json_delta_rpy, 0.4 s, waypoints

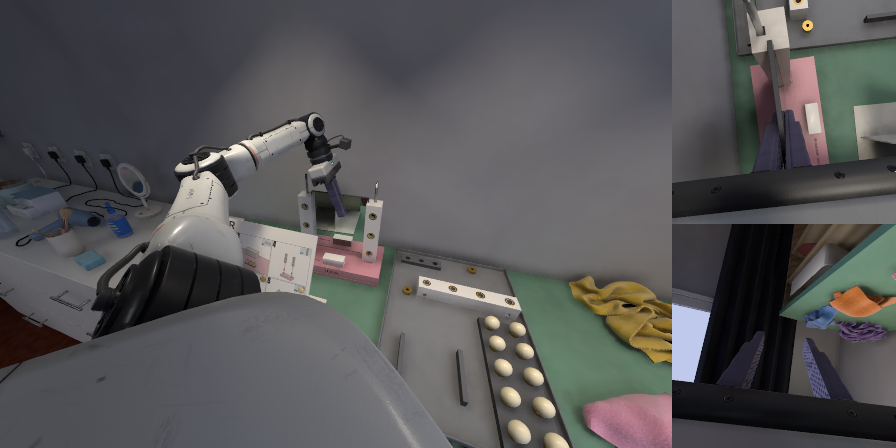R 527 -309 234, 78 -38 -50, 44 90 0, 56. L 388 641 204, 26 -23 -94, -66 -75 0, 5. Base. Head 65 33. Camera 108 81 567, 35 76 -55, 91 -42 0

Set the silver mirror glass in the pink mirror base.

{"right": {"position": {"x": -0.2, "y": -0.3, "z": -0.1}}, "left": {"position": {"x": -0.9, "y": -0.5, "z": -14.6}, "grip": 0.00}, "head": {"pan": -0.1, "tilt": 0.0}}
